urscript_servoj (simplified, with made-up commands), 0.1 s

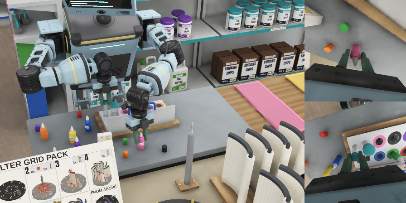R joints 117 28 -83 121 -88 96 -87, 389 -75 106, 0 0 -100, -1 100 0, 21. L joints 126 2 -109 59 100 -75 71, 624 17 47, 10 3 -99, -26 97 0, 34. Torso joints 375. Base. Camera 1914 -425 1142, -78 30 -55, 34 94 2
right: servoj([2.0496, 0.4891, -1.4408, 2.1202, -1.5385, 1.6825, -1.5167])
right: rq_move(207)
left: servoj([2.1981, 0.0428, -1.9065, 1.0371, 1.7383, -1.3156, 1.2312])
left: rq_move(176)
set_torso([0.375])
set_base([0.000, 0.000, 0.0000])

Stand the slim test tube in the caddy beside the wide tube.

right: servoj([2.0482, 0.4894, -1.4423, 2.1206, -1.5408, 1.6813, -1.5168])
right: rq_move(181)
left: rq_move(190)
